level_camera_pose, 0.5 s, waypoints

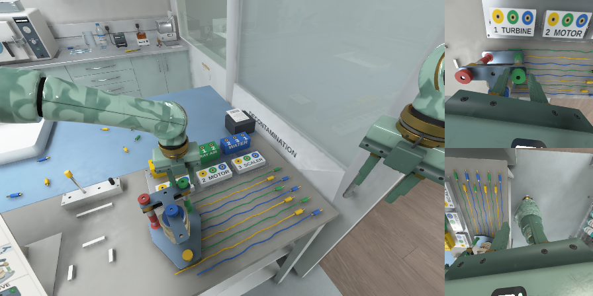R 282 285 212, 0 100 -1, 66 -1 -76, 41. L -113 434 341, 1 100 0, 97 -1 25, 39. Base. Head 0 42. Camera 604, 0 67 74, 100 0 0
R571571303500600499566499424041 L472608335501600500597499525039 B500500500 E500500

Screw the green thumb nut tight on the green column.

R571571303500600499565499424041 L472608335501600500597499525023 E501501
